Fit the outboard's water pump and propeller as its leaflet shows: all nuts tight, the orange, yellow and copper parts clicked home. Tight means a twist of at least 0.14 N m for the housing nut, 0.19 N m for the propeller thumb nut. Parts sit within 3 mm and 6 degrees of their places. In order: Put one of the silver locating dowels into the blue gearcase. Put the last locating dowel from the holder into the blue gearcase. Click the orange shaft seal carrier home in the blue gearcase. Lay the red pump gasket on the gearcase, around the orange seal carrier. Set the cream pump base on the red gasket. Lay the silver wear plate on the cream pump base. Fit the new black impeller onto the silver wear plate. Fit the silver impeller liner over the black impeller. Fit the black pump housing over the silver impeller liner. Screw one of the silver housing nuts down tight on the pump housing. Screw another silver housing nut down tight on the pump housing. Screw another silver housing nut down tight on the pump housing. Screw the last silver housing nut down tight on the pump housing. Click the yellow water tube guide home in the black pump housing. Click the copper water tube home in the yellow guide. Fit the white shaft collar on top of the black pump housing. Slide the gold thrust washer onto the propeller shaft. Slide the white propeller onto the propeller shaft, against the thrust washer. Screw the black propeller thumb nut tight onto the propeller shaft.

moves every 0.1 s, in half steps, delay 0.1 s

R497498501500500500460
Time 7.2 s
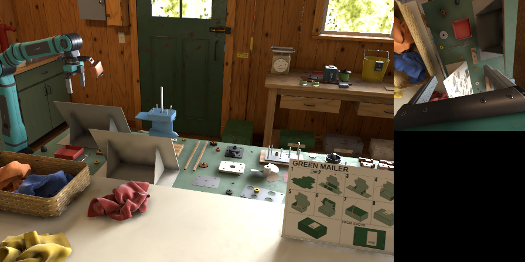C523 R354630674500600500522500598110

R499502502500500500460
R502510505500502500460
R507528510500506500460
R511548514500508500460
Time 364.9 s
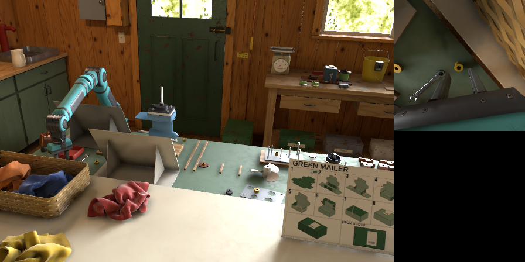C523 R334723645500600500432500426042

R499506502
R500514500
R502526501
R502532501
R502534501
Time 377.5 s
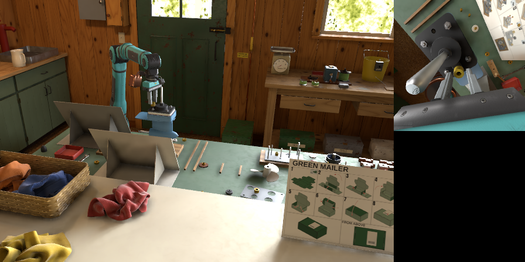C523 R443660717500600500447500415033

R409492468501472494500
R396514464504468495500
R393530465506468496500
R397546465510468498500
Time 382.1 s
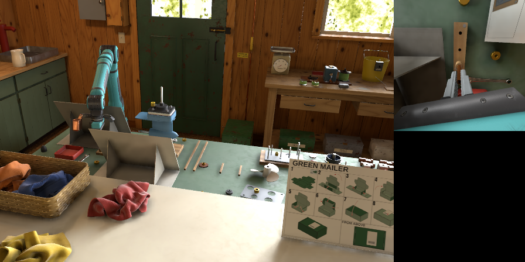C523 R369713699500600500504500400009

R511430500
R524428500
R549424498503502499500
R569420498
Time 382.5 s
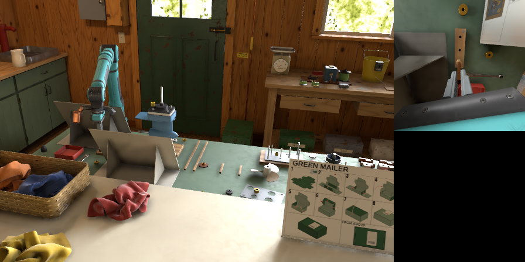C523 R373700699500600500504500400009

R583416500504500500500
R586412504504496500500
R586410508504494500500
R585410512504490502500
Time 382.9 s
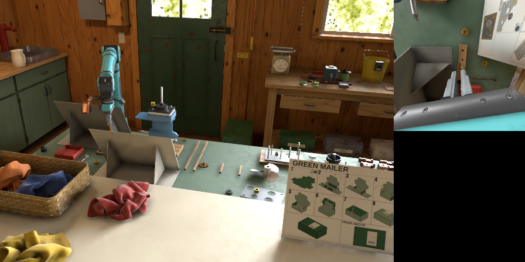C523 R389684698499600503505503400009

R582410517504488502500
R580410523504486502500
R580410527504484502500
R581410530503482503500
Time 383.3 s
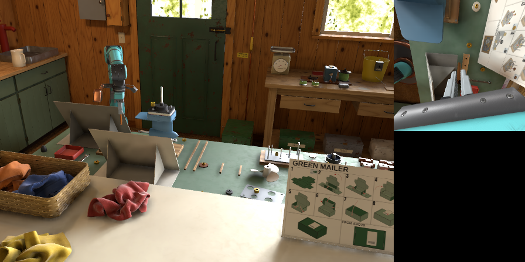C523 R405668702497600505514505401009

R582412532501482503500
R583414535500484500500
R585418536501488498500
R587422537499490497500
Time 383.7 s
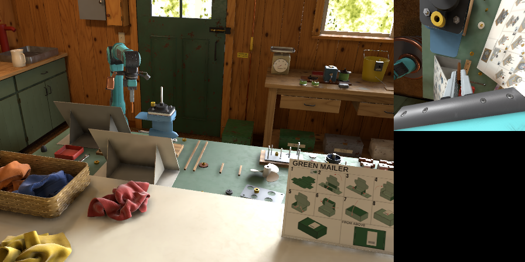C523 R421652708495600505524506403009

R585432536497492497500
R580440536496494494500
R568450533496496494500
R559458529496496494500
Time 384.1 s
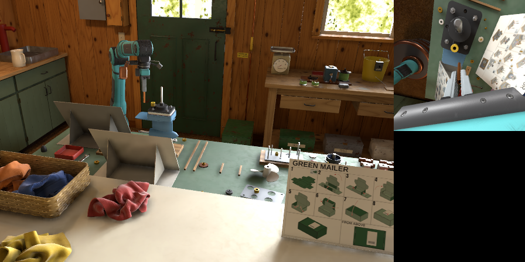C523 R437640714497600502528503404009

R547468523
R537476519497498497500
R525484513497500497500
R515492511
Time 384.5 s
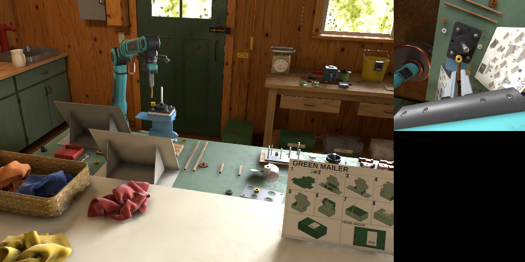C523 R444636717499600500530500405009

R504498506
R498504504
R497506503
R497506503
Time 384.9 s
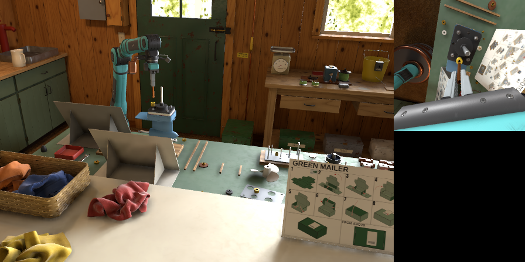C523 R445637717500600500530500405009

R497504503
R495504502
hold
hold
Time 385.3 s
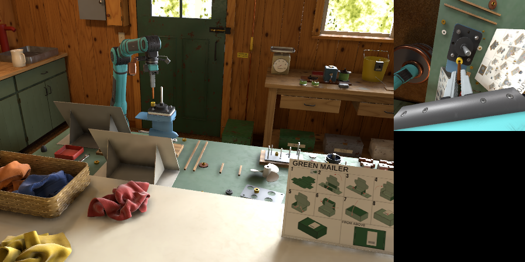C523 R445638717500600500530500405009

hold
R499508502
R497516501
R497524503
R497524503
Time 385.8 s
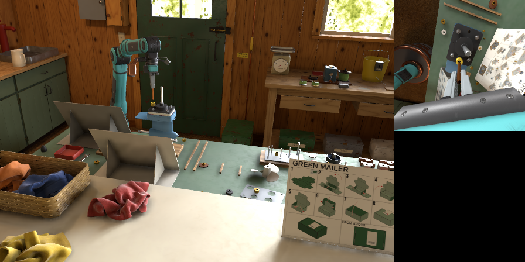C523 R444641717500600500530500405009

R497520503
R499514502
R499506502
hold
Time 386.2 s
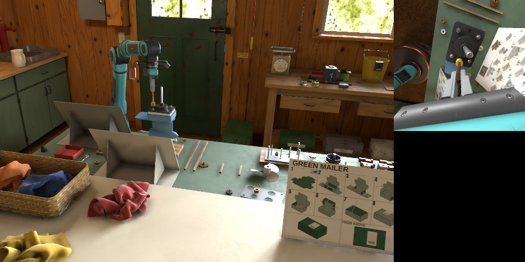C523 R444644717500600500530500405009

hold
hold
R497502503
R497508503498500499500
R499512502
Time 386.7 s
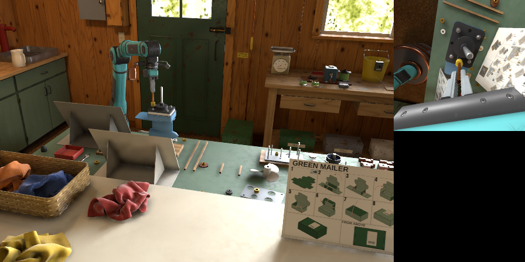C523 R444645717500600500530500405009

R499512502
R499514502
R499518502
hold
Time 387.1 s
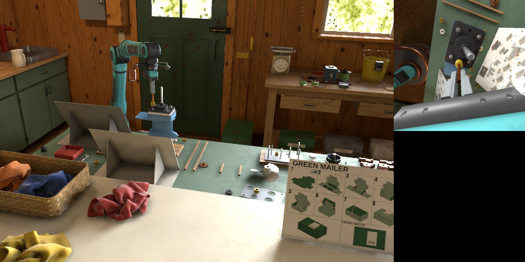C523 R444647717500600499530499405009

hold
R499508502
R499500502
R499496502
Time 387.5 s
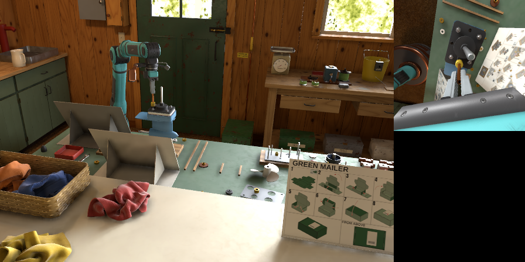C523 R444647717500600500530500405009

R499490502
hold
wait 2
R498490504498500499515
hold
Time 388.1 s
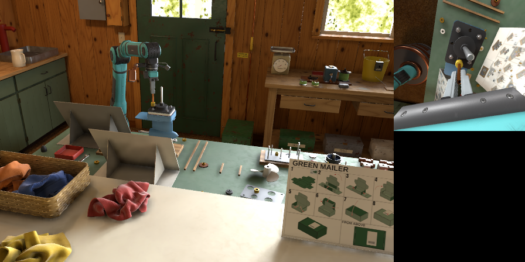C523 R444647717500600500530500405009

hold
hold
R497492501
R497482501
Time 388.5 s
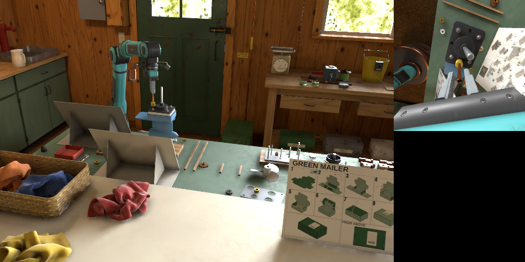C523 R444646717500600499530500405024

R499464502
R501444503
R506436505499492502524
R514444508500478504500
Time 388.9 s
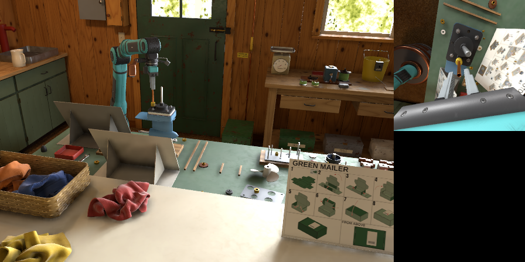C523 R445637717500600499531499405025

R521456512499466506500
R525466513499460508500
R526474516499460508500
R528480517499458506500
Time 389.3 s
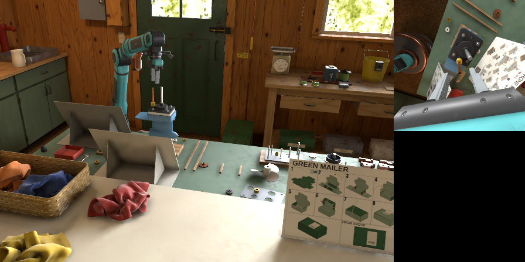C523 R450631719495600498553501415048

R525486518499458506500
R522490519501458507500
R521496521501458507500
R522502519501458507500
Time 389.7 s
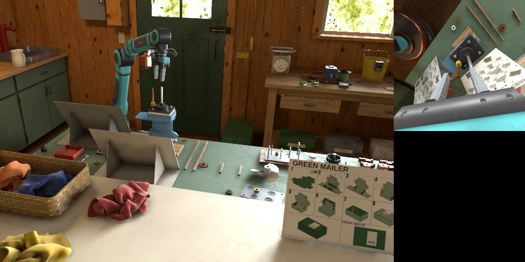C523 R454629722491600497574504433048

R521506521500458504500
R521510521502460505500
R519514522501460507500
R521518522501458507500
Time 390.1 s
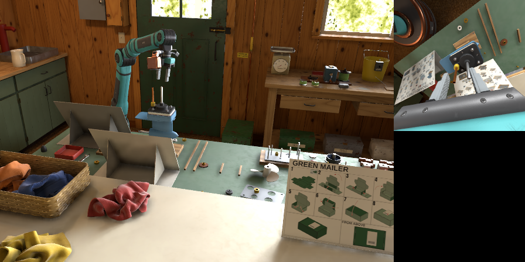C523 R459631725488599495589508455048

R520520524501458507500
R515524524502458505500
R518526523502458505500
R518530523502458505500
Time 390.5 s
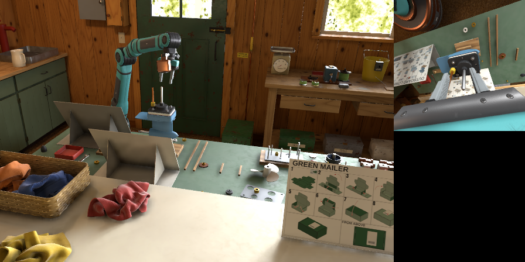C523 R463636729485599492597513481048

R518532523503458508500
R515534524503458508500
R514536526504460506500
R515536524504460506500
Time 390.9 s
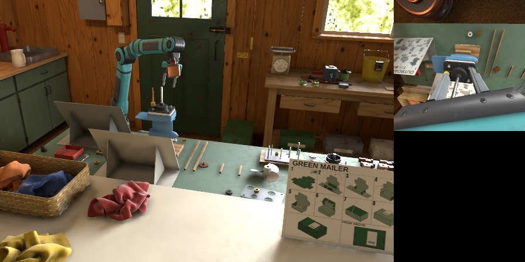C523 R466643733483598490598518509048

R515540524504460506500
R516544523503458508500
R512544523503458508500
R512544523505458509500
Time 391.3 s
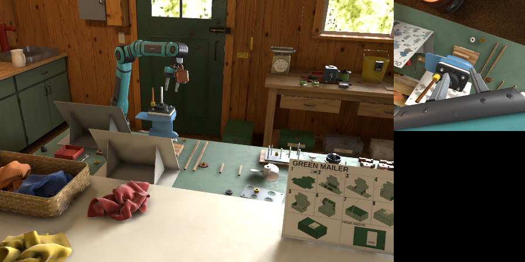C523 R469652737481597488591522535048

R512546523505460509500
R511550520507460510500
R509552519507460510500
R509554519508460510500
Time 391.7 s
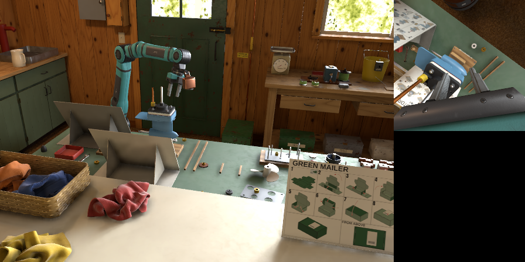C523 R471661740478597486576526559048

R507556519508460510500
R506558516508460510500
R505560513508460510500
R505562513508462510500
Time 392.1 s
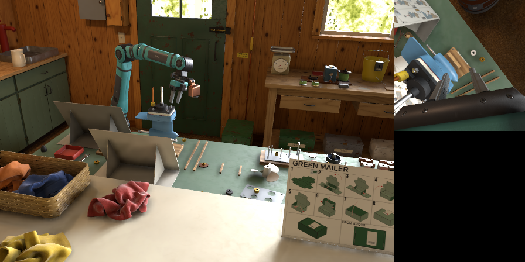C523 R473673743475596485556527578048

R503566512509462513500
R501566512509462513500
R502568510512460512500
R500570509512462512500
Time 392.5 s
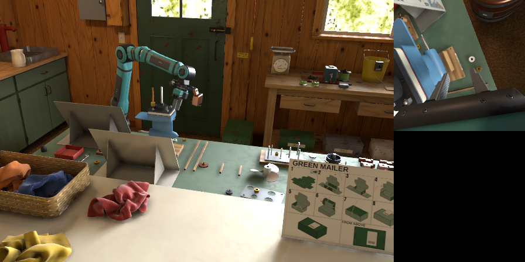C523 R474686745471594485532525591048

R499572508514462513500
R499574508514462513500
R497576507514462513500
R495580506513464515500
